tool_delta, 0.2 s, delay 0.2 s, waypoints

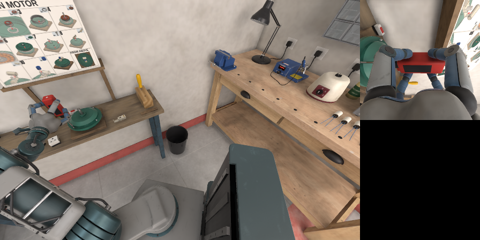R -628 475 519, -25 4 97, 68 -71 20, 57, tips 0 -38 156, 39 0 157, 0 38 157, -40 0 157. Base. Head -78 48. Camera 701, 0 74 67, 100 0 0

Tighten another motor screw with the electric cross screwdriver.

R497497500500500500486t500528488i454499472m499453470r545499477 B500500500 E500500
